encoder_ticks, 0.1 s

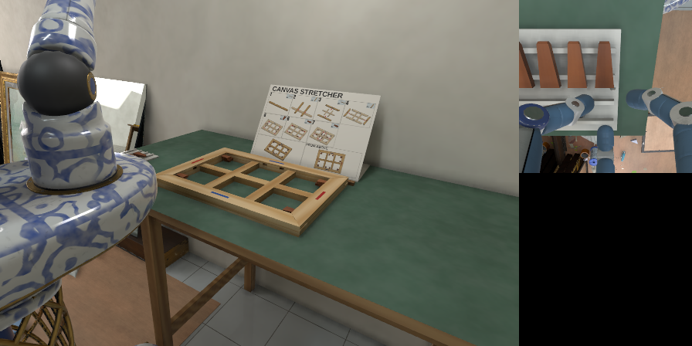R joints -44 45 21 101 -24 40 -72, 299 400 62, 0 -3 -100, -87 49 -1, 36, tips 0 -21 147, 28 16 147, -21 12 147. Torso joints 589. Base. Camera -218 -581 404, 79 49 -38, 54 -84 3
1547,2556,2282,3202,1777,2502,1224,36,0,-21,147,28,16,147,-21,12,147,589,0,0,2048

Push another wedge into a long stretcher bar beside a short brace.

1546,2553,2278,3212,1773,2493,1228,36,0,-21,147,28,16,147,-22,12,147,589,0,0,2048
